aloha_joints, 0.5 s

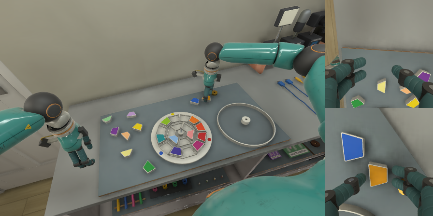R joints 109 67 -78 86 94 -84 88, 587 -247 40, 1 -1 -100, 72 -69 1, 42, tips 0 -30 145, 12 29 146, -12 29 147. L joints 147 93 -117 116 -72 78 38, 455 314 118, 0 0 -100, 99 -12 0, 42, tips 0 30 146, 12 -29 147, -12 -28 146. Torso joints 360. Base. Camera 117 127 591, 65 -19 -73, -37 -93 -9
[2.573, 1.628, -2.041, 2.024, -1.259, 1.365, 0.671, 0.33, 0.000, 0.030, 0.146, 0.012, -0.029, 0.147, -0.012, -0.028, 0.146, 1.897, 1.170, -1.357, 1.509, 1.644, -1.474, 1.531, 0.33, 0.000, -0.030, 0.145, 0.012, 0.029, 0.146, -0.012, 0.029, 0.147, 0.360, 0.000, 0.000, 0.000]

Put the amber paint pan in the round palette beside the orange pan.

[2.573, 1.628, -2.041, 2.024, -1.259, 1.365, 0.671, 0.33, 0.000, 0.030, 0.146, 0.012, -0.028, 0.147, -0.012, -0.029, 0.146, 1.885, 1.165, -1.359, 1.511, 1.635, -1.461, 1.535, 0.22, 0.000, -0.023, 0.145, 0.012, 0.024, 0.146, -0.012, 0.022, 0.147, 0.360, 0.000, 0.000, 0.000]
